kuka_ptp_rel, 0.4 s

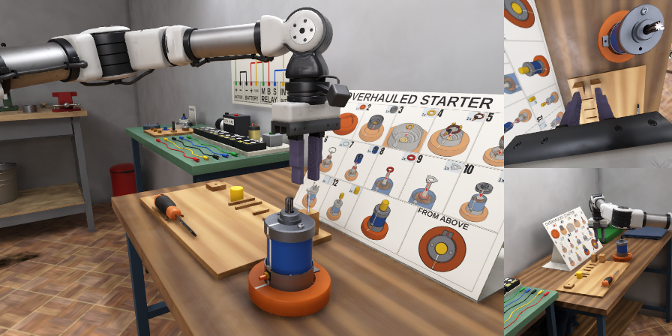R joints -16 99 89 88 80 91 32, 730 -272 138, -1 -1 -100, -97 26 1, 26. Torso joints 607. Camera 241 -568 298, 74 63 -25, 64 -77 -2

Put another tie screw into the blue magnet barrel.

PTP_REL {A1 -0.35, A2 -0.89, A3 1.05, A4 -4.45, A5 1.25, A6 -0.24, A7 7.46}
